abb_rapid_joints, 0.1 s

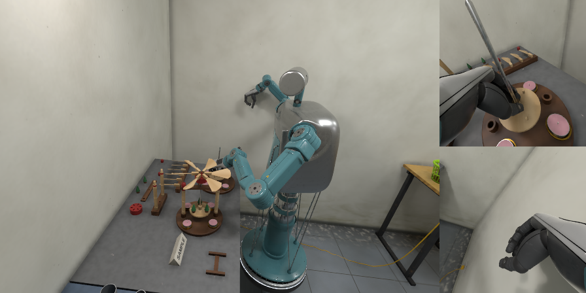R joints -50 60 98 131 80 -98 30, 270 -520 325, 0 0 -100, 90 -43 0, 6, tips 13 17 124, 20 36 109, 5 38 107. L joints 50 38 -71 123 22 -67 86, 435 43 80, -2 -42 -91, -100 5 0, 8, tips 16 -33 124, 21 -56 125, 5 -56 125. Torso joints 310. Base. Camera 383 1142 784, 4 -90 -44, -99 -8 7
T_ROB_R: MoveAbsJ [-49.9,59.6,98.0,131.4,80.2,-97.6,30.1], vmax, fine, tool0;
T_ROB_R: g_MoveTo 5.6;
T_ROB_R: Set_thumb [13.2,16.7,124.3];
T_ROB_R: Set_index [20.0,36.4,108.6];
T_ROB_R: Set_middle [4.9,38.3,107.0];
T_ROB_L: MoveAbsJ [50.0,38.3,-71.1,122.7,21.6,-66.8,85.8], vmax, fine, tool0;
T_ROB_L: g_MoveTo 8.0;
T_ROB_L: Set_thumb [16.3,-33.3,124.3];
T_ROB_L: Set_index [21.3,-56.3,125.4];
T_ROB_L: Set_middle [4.6,-56.3,124.8];
Set_torso [310.2];
Set_base [0.0,0.0,0.0];

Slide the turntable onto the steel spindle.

T_ROB_R: MoveAbsJ [-49.9,59.6,98.0,131.3,80.2,-97.6,30.1], vmax, fine, tool0;
T_ROB_R: g_MoveTo 5.8;
T_ROB_R: Set_thumb [13.3,16.7,124.3];
T_ROB_R: Set_index [20.0,36.3,108.6];
T_ROB_R: Set_middle [4.9,38.1,106.8];
T_ROB_L: MoveAbsJ [50.0,38.2,-71.1,122.8,21.8,-66.8,85.8], vmax, fine, tool0;
T_ROB_L: g_MoveTo 9.2;
T_ROB_L: Set_thumb [16.4,-32.4,124.2];
T_ROB_L: Set_index [21.3,-57.3,125.4];
T_ROB_L: Set_middle [4.6,-57.3,124.8];
Set_base [0.0,0.1,0.0];
